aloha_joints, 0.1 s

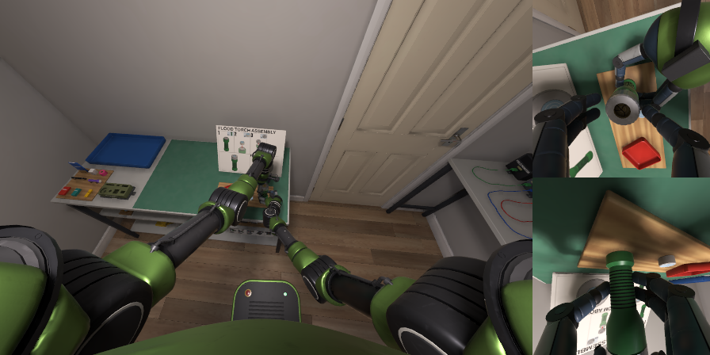R joints -32 10 58 -78 -43 -15, 623 23 55, 73 42 -54, -50 87 0, 24, tips 0 -20 144, 12 21 146, -12 20 146. L joints -20 42 40 -1 -113 -2, 626 27 135, 13 -6 -99, -92 36 -15, 56, tips 0 37 146, 12 -36 147, -12 -36 147. Torso joints 786. Camera 107 2 958, 57 2 -82, 3 -100 0
[-0.343, 0.737, 0.693, -0.013, -1.978, -0.040, 0.44, 0.000, 0.037, 0.146, 0.012, -0.036, 0.147, -0.012, -0.036, 0.147, -0.554, 0.170, 1.007, -1.360, -0.746, -0.263, 0.19, 0.000, -0.020, 0.144, 0.012, 0.021, 0.146, -0.012, 0.020, 0.146, 0.786]

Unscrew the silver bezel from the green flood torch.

[-0.380, 0.711, 0.739, -0.321, -1.907, -0.636, 0.45, 0.000, 0.036, 0.146, 0.012, -0.036, 0.147, -0.012, -0.037, 0.147, -0.554, 0.170, 1.008, -1.362, -0.746, -0.261, 0.07, 0.000, 0.005, 0.133, 0.012, -0.001, 0.137, -0.012, -0.001, 0.137, 0.786]
